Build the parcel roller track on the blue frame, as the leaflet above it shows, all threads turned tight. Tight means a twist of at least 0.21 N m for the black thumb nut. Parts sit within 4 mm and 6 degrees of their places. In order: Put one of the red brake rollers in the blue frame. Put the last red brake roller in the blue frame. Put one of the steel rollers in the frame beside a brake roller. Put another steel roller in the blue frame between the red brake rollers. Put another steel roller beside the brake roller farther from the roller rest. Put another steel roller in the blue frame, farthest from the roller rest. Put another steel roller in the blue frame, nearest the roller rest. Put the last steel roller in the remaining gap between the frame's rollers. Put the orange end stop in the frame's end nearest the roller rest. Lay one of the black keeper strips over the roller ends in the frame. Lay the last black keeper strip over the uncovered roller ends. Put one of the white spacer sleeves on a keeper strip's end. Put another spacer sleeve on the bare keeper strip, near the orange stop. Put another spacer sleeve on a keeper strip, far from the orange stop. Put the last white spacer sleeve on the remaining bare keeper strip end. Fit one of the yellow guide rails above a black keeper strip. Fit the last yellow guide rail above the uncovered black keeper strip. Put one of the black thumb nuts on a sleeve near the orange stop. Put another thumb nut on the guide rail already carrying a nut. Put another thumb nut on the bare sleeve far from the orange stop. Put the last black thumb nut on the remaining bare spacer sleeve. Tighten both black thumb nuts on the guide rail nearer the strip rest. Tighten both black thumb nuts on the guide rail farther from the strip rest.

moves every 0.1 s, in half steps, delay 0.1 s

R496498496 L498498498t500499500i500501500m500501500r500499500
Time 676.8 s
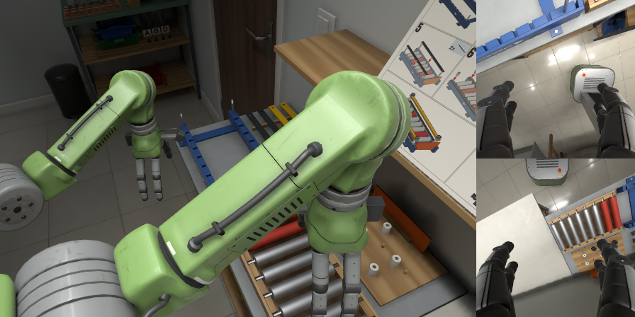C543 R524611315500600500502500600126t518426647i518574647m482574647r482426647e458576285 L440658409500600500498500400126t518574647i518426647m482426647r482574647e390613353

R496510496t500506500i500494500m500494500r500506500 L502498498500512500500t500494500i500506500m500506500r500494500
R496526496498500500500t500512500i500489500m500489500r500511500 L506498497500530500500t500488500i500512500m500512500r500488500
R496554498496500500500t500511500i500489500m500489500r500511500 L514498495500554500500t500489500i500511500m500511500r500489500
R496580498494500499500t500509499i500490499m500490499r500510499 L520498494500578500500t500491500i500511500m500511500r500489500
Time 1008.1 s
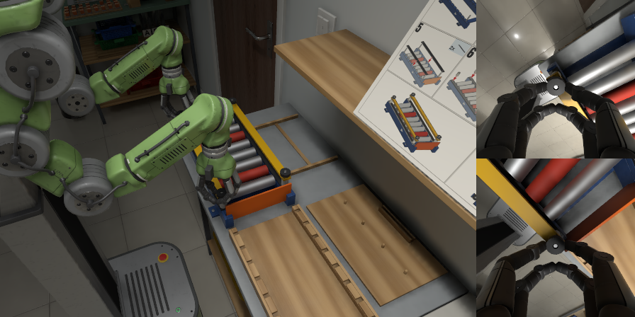C543 R480671400498600493595500469023t518481646i518520646m482506642r482494642e413634377 L442671492498600493598500479022t519519646i518481646m482494642r482506642e375629468

Re496476498
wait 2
Rt500510496i500484494m500496498r500504498 Lt500490496i500514495m500504498r500496498
Rt500503499i500494498m500499499r500502499 Lt500497499i500505499m500501500r500499500
R498498498t500499500i500501500m500501500r500499500 L498498500t500501500i500499500m500499500r500501500
Rt500499500i500501500m500501500 Lt500501500i500499500m500499500r500501500
Rt500498500i500501500m500502500r500498500 Lt500501500i500498500m500498500r500502500
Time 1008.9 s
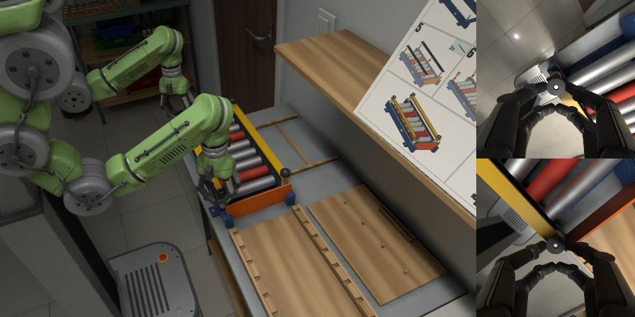C543 R479671399498600494595500469027t519479646i518522647m482507642r482492642e413634377 L442671492498600493598500479026t518521646i518479646m482492642r482508642e375630468

Rt500498500i500502500m500502500r500497500 Lt500502500i500498500m500498500r500503500
Rt500495500i500505500m500508502r500491502 Lt500506500i500495500m500492501r500509501
Rt500495500i500506500m500514503r500486503 Lt500507500i500495500m500486503r500514503
Ri500503500m500515504r500486504 Lt500504500i500496500m500485503r500514503
Rm500511503r500490503 Lm500489503r500510503
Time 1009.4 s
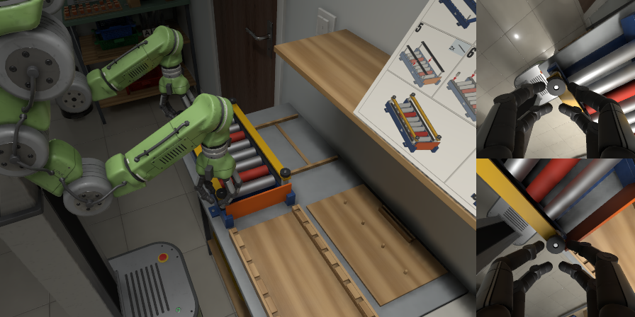C543 R479671399498600493595500469037t519474646i518527647m482517644r482482644e413634377 L442671492498600493598500479037t519528646i518475646m482482644r482518644e375630468

R500500500500492500500m500507502r500494502 L500500500500492500500t500499500m500493502r500506502
R506498499500452500500r500496501 L506498499500450500500i500499500r500504501
R512498499500408500500 L512498499500408500500
R514498501500388500500 L514498503500388500500m500499500
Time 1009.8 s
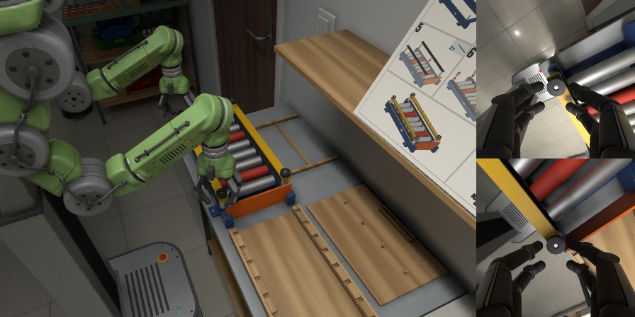C543 R481671399500600493600500494038t519473646i518527647m482526647r482474647e413633377 L443671492500600493600500505038t519527646i518473646m482474647r482526646e375628468

R514498505500384500500m500501500 L514498505500384500500
R513496509500384500500 L513496509500384500500
R511496511500384500500 L509496513500384500500
R507498513500384500500 L505498516500384500500
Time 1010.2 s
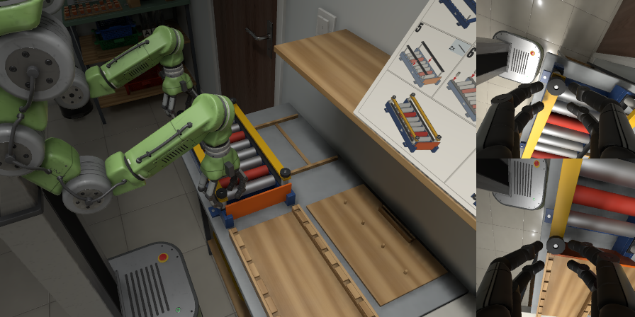C543 R484670401504600495576500565038t519473646i518527647m482527647r482473647e413632377 L447671494504600495568501573039t519527646i518473646m482473647r482527646e374626468

R505498514502382500500 L503500516500382500500
R501498514502384500500 L499500514502384500500
R498498516500384498500 L495498514502384500500
R494500517500384498500 L491498515500384500500
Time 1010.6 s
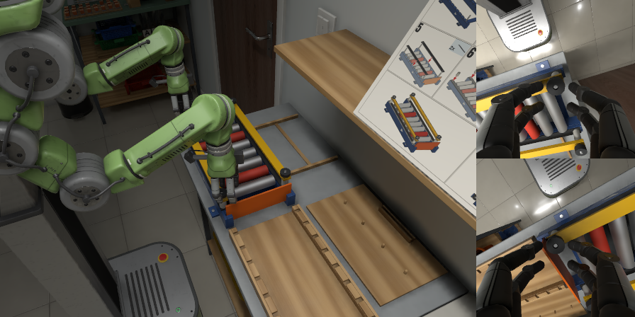C543 R485670404506600501487500599038t519473646i518527647m482527647r482473647e412629377 L448670498506600502476500597039t519527646i518473646m482473647r482527646e374621468

R489500515500384500500 L489498513500382500500
R487500511500384500500 L487500511500384500500
R485498507500382500500 L485500507500384500500
R482498506500382500500 L482500504502382500500
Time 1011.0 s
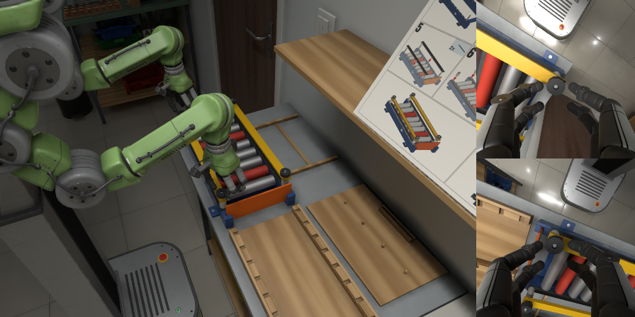C543 R483670408503600506415500552038t519473646i518527647m482527647r482473647e411625376 L445670501503600506410500543039t519527646i518473646m482473647r482527646e373617467

R482500502500384500500 L482498500502382500500
R482500498502384500500 L482498496500384500500
R484498496502384500500 L483500494500384498500
R485498491500382500500e494460497 L485500491500382500500e500530500
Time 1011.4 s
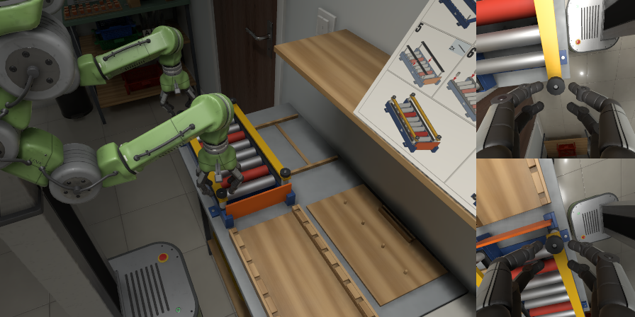C543 R479670408498600507405500467038t519473646i518527647m482527647r482473647e410620376 L441670500497600506410500457039t519527646i518473646m482473647r482527646e372611467

R487500489500382498500e496472498 L487500487500382500500e502542502
R489500487500384500500e496490498 L491500487500384500500e502514500
R493500485500384500500e498496500 L495500484500384500500e500496500
R494502482500384500500e498498500 L498500482500382500500e502498500
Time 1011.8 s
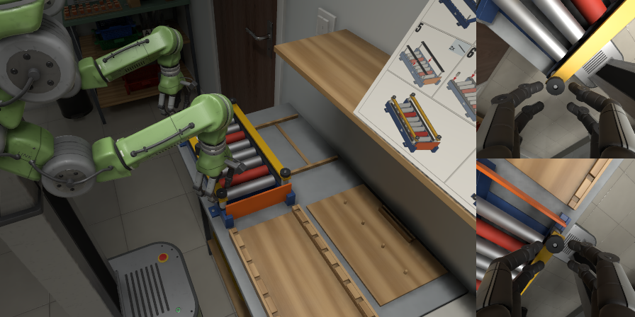C543 R477670405494600502466500406038t519473646i518527647m482527647r482473647e410616376 L439670498494600502476500403039t519527646i518473646m482473647r482527646e372616467

R498502482500382500500e498500500 L500502482500382500500e500496500
R502502484500382500500e500496500 L504502484500384500500e500498500
R507502485500392500500 L507502485500392500500
R505500489500432500500 L505500491500432500500
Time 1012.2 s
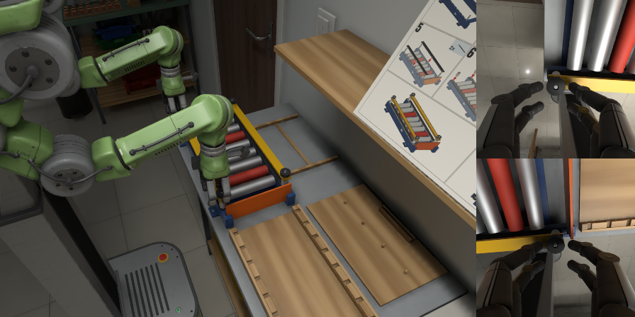C543 R477671402494600496550500414038t519473646i518527647m482527647r482473647e409615376 L440671494494600496559500420039t519527646i518473646m482473647r482527646e372615467

L502500498500476500500
L498500500
R498500500500500500500
hold
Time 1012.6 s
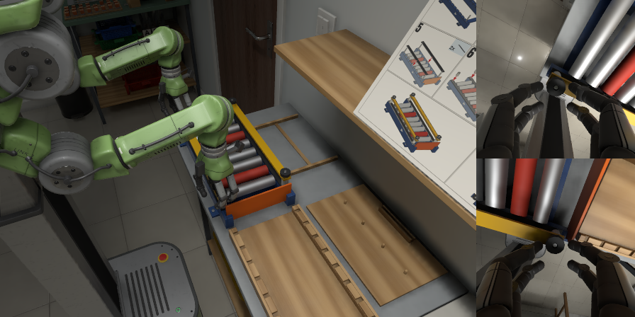C543 R478671401495600495567500426038t519473646i518527647m482527647r482473647e409615376 L440671493495600495574500433039t519527646i518473646m482473647r482527646e372614467

Rt500502501i500497500m500497500r500503500 Lt500498500i500503500m500503500r500498500
Rt500507501i500491500m500491500r500509500 Lt500492500i500508500m500508500r500492500
Rt500506500i500495500m500495500r500505500 L500496500t500496500i500502500m500502500r500497500
Rt500505498i500492498m500492498r500508498 Lt500495499i500507498m500507498r500493498
R498500502500508500500t500503500i500497500m500498500r500502500 L498500500500508500500t500491497i500514496m500514496r500486496
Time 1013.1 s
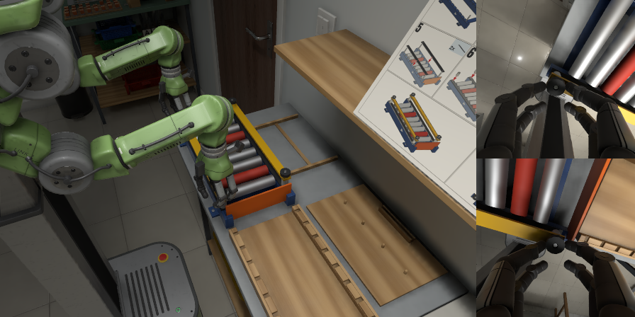C543 R478671401495600495567500425026t519479646i518521647m482520646r482480646e409615376 L440671493495600495574500433028t519522646i518478646m482478646r482522646e372614467

R497500508500550500500t500502500i500498500m500498500r500502500 L492500505500548500500t500486495i500520493m500520493r500480493e500516500
R493498513500594500500t500506498i500490497m500492498r500507498 L491500511500592500500
R493498515500612500500t500511495i500482493m500485494r500515494 L493500515500614500500t500486495i500519493m500510496r500490496
R498498516500616500500t500514495i500479492m500483493r500517493 L496498516500618500500m500505498r500495498
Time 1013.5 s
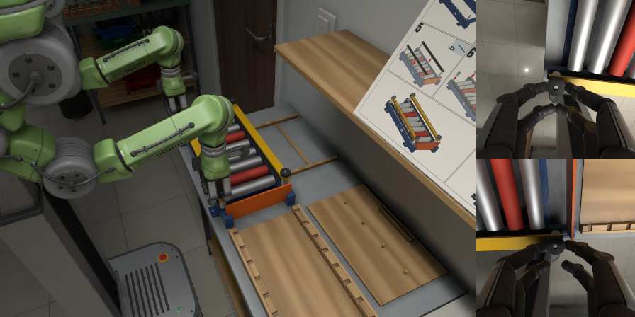C543 R477671403493600499515500401024t518480646i518520647m482512644r482488644e410619376 L439671496493600499525500403023t519520646i518481645m482494641r482506641e373618467

R501498516500618500500i500480492m500489495 L498498516500616500500
R503498516500618500500t500514495i500479492m500493498 L503500516500616500500
R507498513500616500500r500506498 L505500516500618500500
R509498511500616500500 L509498513500618500500
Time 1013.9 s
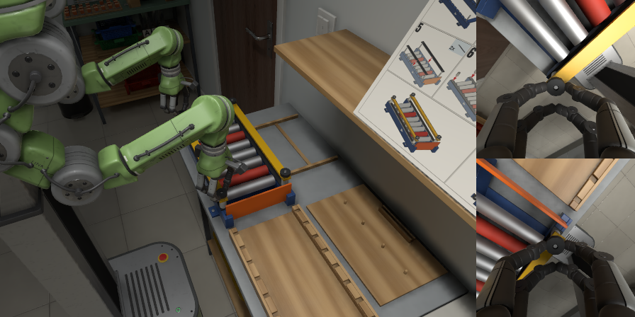C543 R478671407495600505433500426023t518481646i518519646m482506642r482494642e411626376 L440671499495600504441500419023t519520646i518481646m482494641r482506641e373623468

R513498509500618500500 L513500511500618500500
R514498505500616500500 L513500507500616500500
R514498501498616500500 L514498503500616500500
R514498499498618500500 L516500501500618500500
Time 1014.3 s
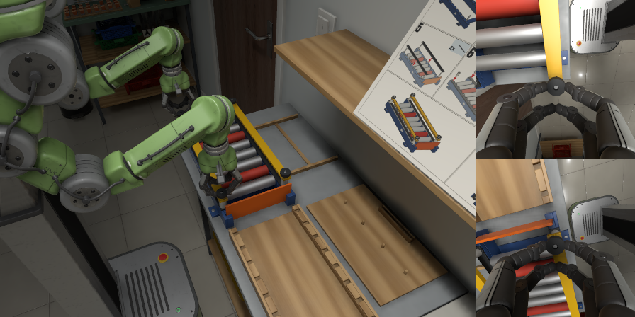C543 R481671408500600507400500505023t518481646i518519646m482506642r482494642e413632377 L443671501500600507400500495023t519520646i518481646m482494641r482506641e374628468

R514498495500618500500e502504500 L516500497500616500500
R513498491500618500500 L513498491500616500500
R509498487500616500500 L511500489500618500500
R507498485500616500500 L509500487500618500500
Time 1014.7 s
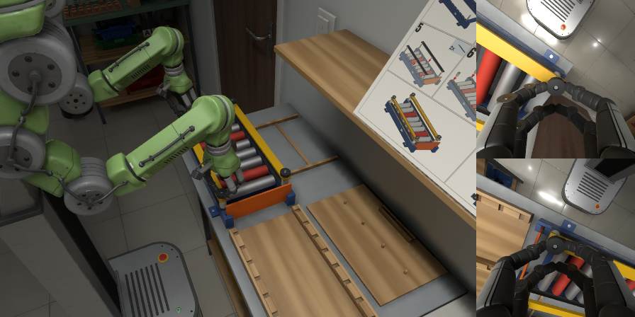C543 R484671407505600505433500574023t518481646i518519646m482506642r482494642e413633377 L446671500505600505425500566023t519520646i518481646m482494641r482506641e375631468

R504498484500618500500 L505500486500616500500
R500498482500618500500 L502500484500618500500
R496498482500616500500e502500502 L498498482500618500500
R493498485500618500500e498488500 L494500482500618500500
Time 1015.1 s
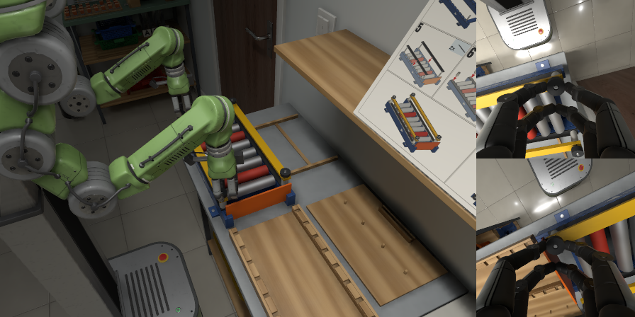C543 R485671403507600499525500597023t518481646i518519647m482506642r482494642e414636378 L448671496506600499515500599023t519520646i518481646m482494641r482506641e377634469

R489498485500616500500e496484498 L491500485500616500500e498492498
R487498487500616500500 L489498487500616500500e494480497
R483500492500618500500 L485500489500616500500
R481498494500618500500 L483500492500616500500
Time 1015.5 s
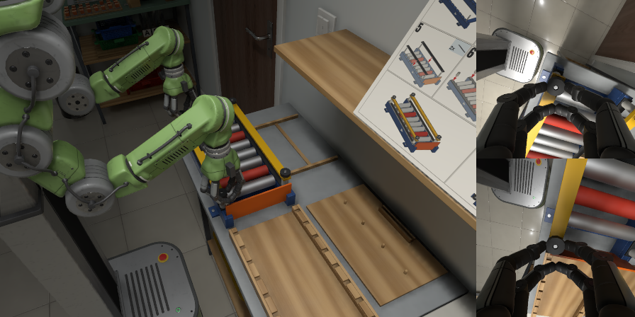C543 R483671400503600494591500541023t518481646i518519647m482506642r482494642e413635377 L446671493503600494586500551023t519519646i518481646m482494641r482506641e376632469

R482498498500616502500 L482500496500616500500
R482498500500608500500 L482500498498610500500
R488498501500568500500 L488500499498568500500
L494500501500524500500
